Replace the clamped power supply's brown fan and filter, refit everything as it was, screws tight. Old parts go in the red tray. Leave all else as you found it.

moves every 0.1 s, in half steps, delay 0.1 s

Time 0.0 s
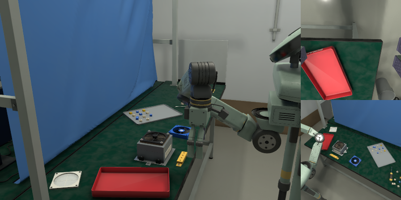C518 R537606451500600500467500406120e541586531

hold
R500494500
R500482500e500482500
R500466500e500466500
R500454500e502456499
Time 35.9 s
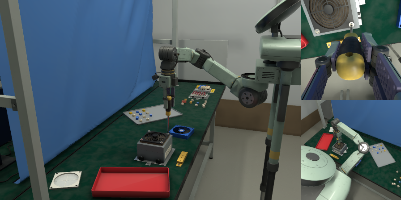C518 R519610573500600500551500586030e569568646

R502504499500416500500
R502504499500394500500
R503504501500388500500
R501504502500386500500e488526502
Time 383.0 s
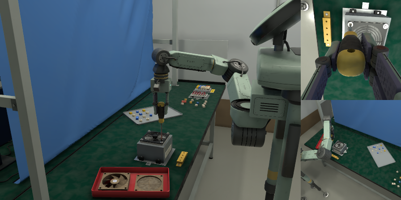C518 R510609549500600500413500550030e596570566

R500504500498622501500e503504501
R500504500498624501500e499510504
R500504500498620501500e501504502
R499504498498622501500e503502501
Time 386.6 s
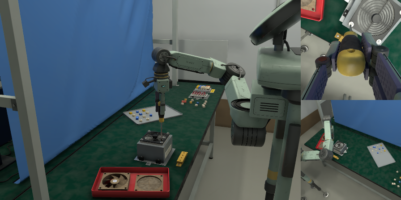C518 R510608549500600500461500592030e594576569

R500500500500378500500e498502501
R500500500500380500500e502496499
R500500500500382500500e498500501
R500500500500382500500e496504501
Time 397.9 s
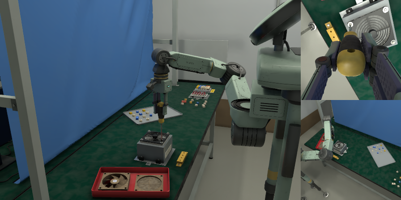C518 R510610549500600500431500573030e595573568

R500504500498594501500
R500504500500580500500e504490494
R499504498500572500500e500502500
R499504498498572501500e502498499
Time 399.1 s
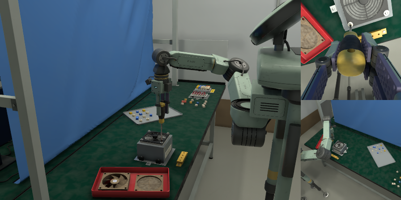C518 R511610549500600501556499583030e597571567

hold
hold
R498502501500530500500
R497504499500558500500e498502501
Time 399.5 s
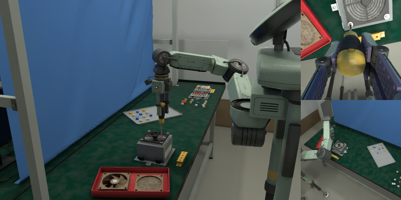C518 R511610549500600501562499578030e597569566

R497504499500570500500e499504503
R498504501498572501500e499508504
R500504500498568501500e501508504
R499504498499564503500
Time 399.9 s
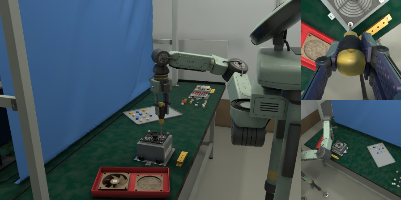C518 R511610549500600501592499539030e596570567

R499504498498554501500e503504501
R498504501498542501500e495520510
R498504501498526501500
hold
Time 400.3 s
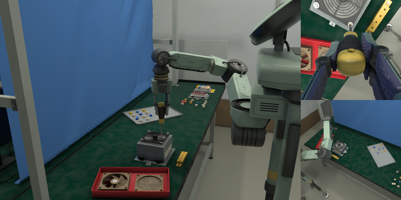C518 R511610549501600500599499512030e595571567

hold
R500502500499496503500
R500500500499490503500
R500494500498490501500
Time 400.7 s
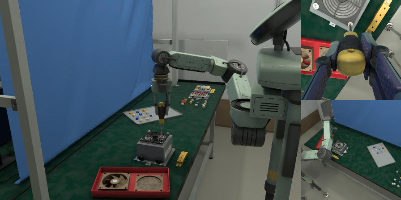C518 R511610549500600500599500514030e596572567

R498488501500492500500
R501482504500482500500
R503480509500462500500
R505488515500430500500e499520509
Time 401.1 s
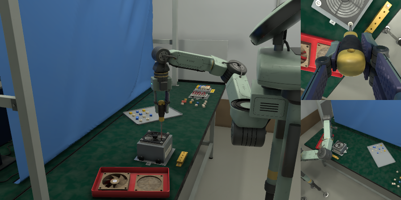C518 R511607550500600500595500530030e595573568

R506496519500404500500e503520508
R509500522500390500500e511506501
R509500522500386500500e516496497
R509500520500386500500e512498498
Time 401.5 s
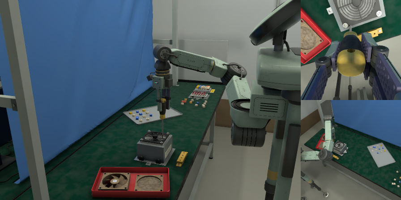C518 R513606554500600500549500587030e597575568

R508500523500384500500e512498498
R508500523500388500500e513494496
R508498523500386500500e509504501
R509498520500386500500e511504501
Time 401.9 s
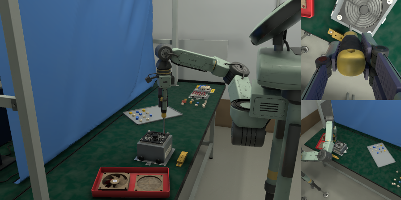C518 R514606559500600500467500594030e599575568

R507500521500386500500e512498498
R508500523500388500500e508502499
R508500523500388500500e510500499
R509500522500386500500e511496496
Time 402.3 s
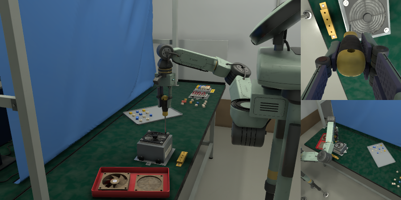C518 R516606564500600499408500538030e601575568

R509498520502386499500e510502499
R507498521500388500500e509498497
R508500523500388500500e506504500
R509500522500388500500e508500499
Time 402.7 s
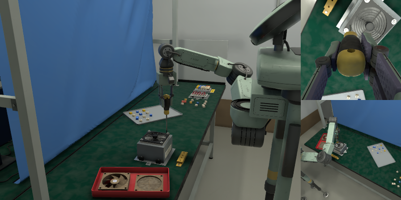C518 R518606568500600500410500456030e603575568

R509500520500390500500e503510503
R506504519502398499500e503512503
R505508515502420499500e506502500
R503506508500452500500e506496498
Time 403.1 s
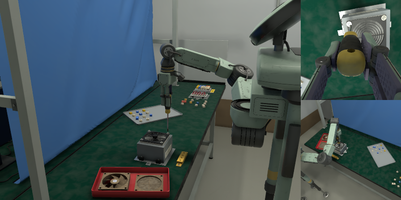C518 R519607572500600500461500408030e604577568

Re504498499
R500500500500498500500
hold
R500500500
R500504500
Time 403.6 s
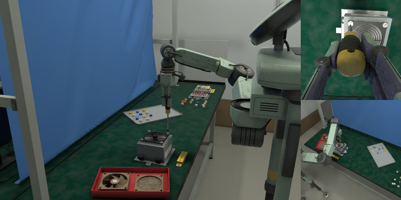C518 R519608573500600500468500405030e604577568

R501508502
R501510502
R500510500500508500500
R500506500500548500500
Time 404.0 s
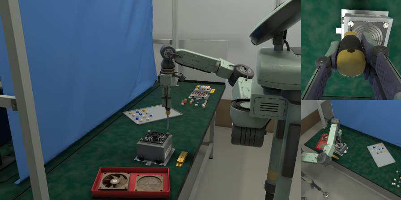C518 R519609573500600500468500405030e604577568

R500504500500590500500
R501504502500612500500
R501504502500616500500e505480490
R500502500502618499500e501494497
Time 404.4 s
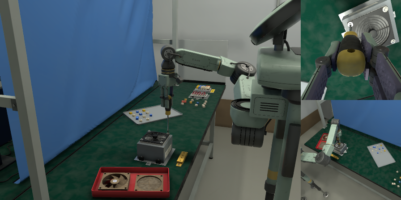C518 R519609573500600499417499445030e606572566

R500502500499616498500e498500501
R501502502500616500500e500502500
R501502502500616500500e504500499
R500502500500616500500e501504502
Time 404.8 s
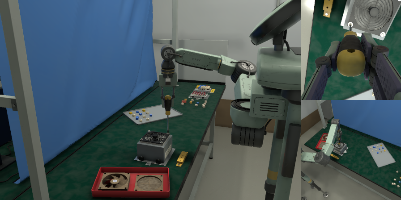C518 R519609573500600500404500528030e607572566

R500502500500616500500e500500500
R502502499500616500500e502500499
R502502499500616500500e502500499
R500502500500614500500e500500500
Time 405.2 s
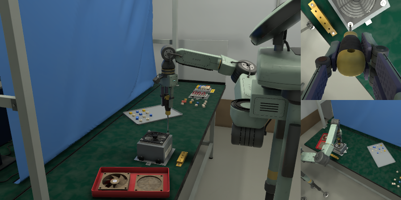C518 R520609573500600500459500591030e607572565

R500502500500618500500e498502501
R500502500500618500500e500498500
R500502500500618500500e501502502
R500502500500616500500e500500500
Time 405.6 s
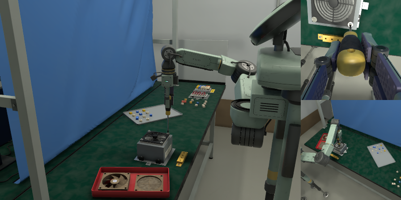C518 R520609573500600500543500590030e607572566

R499502498500616500500e500500500
R499502498500616500500e500500500
R500502500500616500500e500502500
R500502500500618500500e500502500
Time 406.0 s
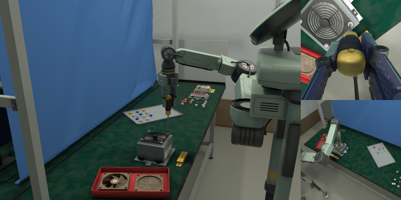C518 R520609573500600500596500526030e607572565

R498502501500616500500e501502502
R498502501500618500500e499502503
R498504501500618500500e502498499
R500502500500616500500e501498497
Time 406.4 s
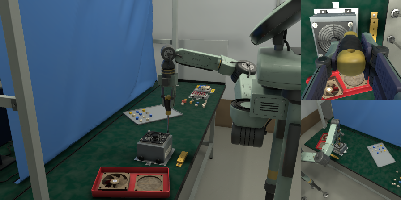C518 R520609573500600500582500443030e606572566

R500502500500608500500e503498497
R500502500500570500500
hold
hold
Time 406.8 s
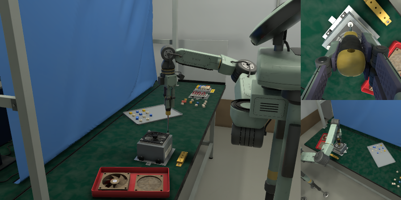C518 R520609573500600500533500406030e607571565

hold
R500496500500500500500e497508505
R500490500500492500500e494514508
R500490500500450500500e492526513
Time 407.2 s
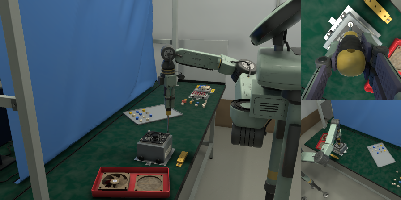C518 R520609573500600500533500406030e606572566

R500496500500406500500e494528513
R500500500500384500500e498514507
R502500499500382500500e501504502
R502498499500382500500e503494497
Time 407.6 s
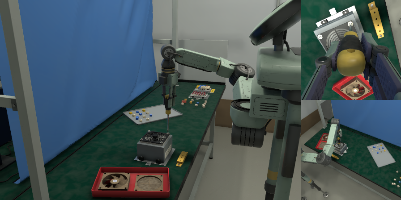C518 R520608573500600500585500448030e605576568

R501500502500380500500e502500499
R501498502500380500500e501494497
R501500502500380500500
R500498500501380502500e500502500
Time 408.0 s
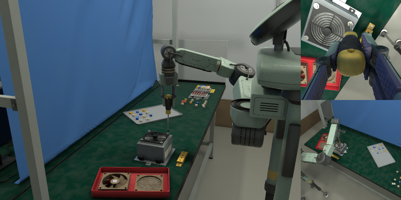C518 R520608573500600500595500532030e605576568

R498500501501378502500e502498499
R501500502500378500500e501494497
R500500500500378500500e499494498
R498500501500380500500e498502501
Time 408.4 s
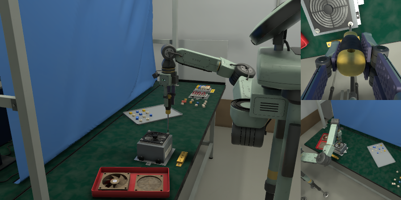C518 R520608573500600500534500594030e605576567

R498498501500380500500e498502501
R500500500500380500500e497506503
R500498500500380500500e502498499
R500500500500378500500e500498500
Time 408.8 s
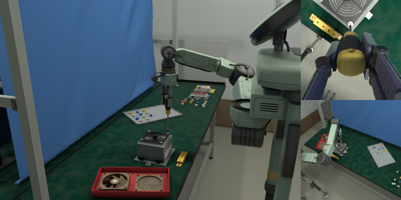C518 R520608573500600500448500585030e605576568

R500500500500382500500e501494497
R497500499500380500500e496502501
R499498498500380500500e498500501
R500498500500378500500e500500500
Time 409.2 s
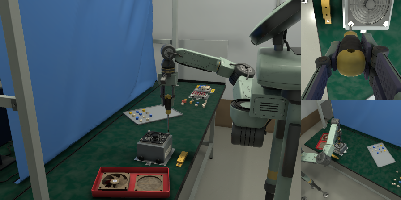C518 R519608573500600500401500514030e605576568

R500500500500390500500e502500499
R500506500500430500500
R500512500500484500500
R500508500500544500500e508482491
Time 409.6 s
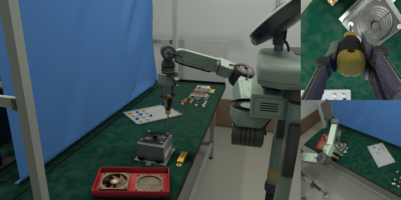C518 R519609573500600500412500452030e605577568

R500504500500592500500e509468484
R500504500500616500500e506474487
R501504502500618500500e503490495
R501504502500618500500e500500500
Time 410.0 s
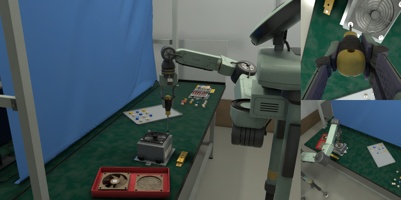C518 R519610573500600500402500517030e606572565

R503504501500620500500e500500500
R502504499500620500500e500500500
R502504499500620500500e501504502
R500504500499620498500e499504503
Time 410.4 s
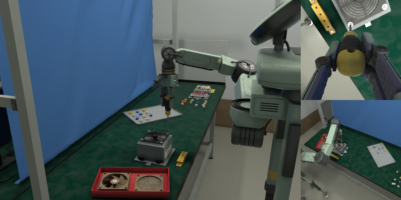C518 R520610573499600500451500587030e607572565

R500504500499620498500e499504503
R502504499500620500500e501504502
R502504499500622500500e502502499
R500504500500622500500e500500500
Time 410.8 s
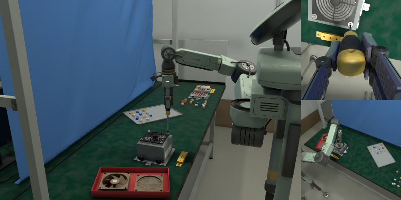C518 R520610573500600500537500593030e607572565

R500504500500622500500e500500500
R500504500500620500500e502498499
R500504500500620500500e501504502
R499504498500620500500e500502500
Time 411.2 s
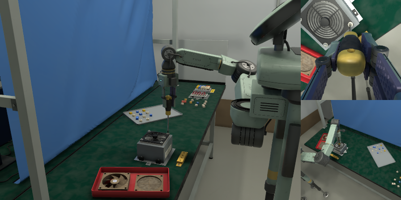C518 R520610573500600500596500530030e607572565

R499504498500620500500e498502501
R500504500500622500500e500502500
R498504501500618500500e499504503
R498504501500618500500e500500500
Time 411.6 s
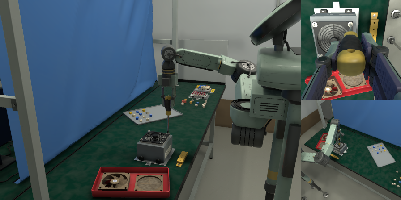C518 R520610573500600500583500444030e607572565

R500504500500610500500e500500500
R500504500500570500500
R500502500500528500500
hold
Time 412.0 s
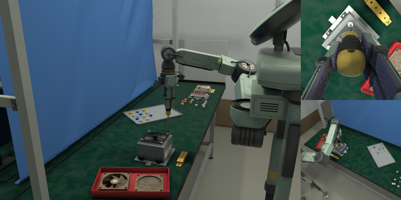C518 R520610573500600500533500406030e607571565

hold
R500498500
R500494500500496500500
R500494500500474500500
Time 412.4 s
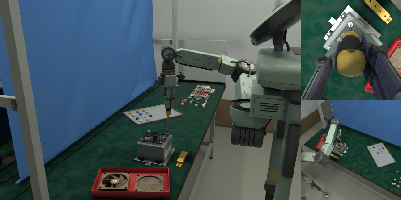C518 R520609573500600500534500406030e607571565

R500496500500452500500
R501500502500442500500
R501500502500434500500e492530515
R502500499502414499500e496514508
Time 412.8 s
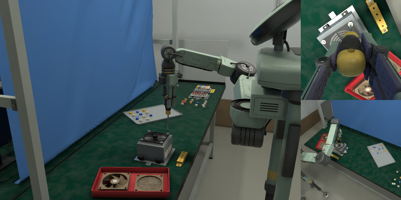C518 R520609573500600500569500427030e606576567

R500500500502394499500e499506503
R500498500500384500500e501496497
R500498500498380501500e499506503
R502498499500382500500e502500499
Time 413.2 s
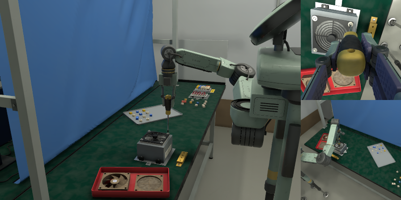C518 R520609573500600500600500502030e605576568

R500500500500382500500e502500499
R501500502500380500500e502498499
R499500503500380500500e501494497
R501500502500380500500e500500500
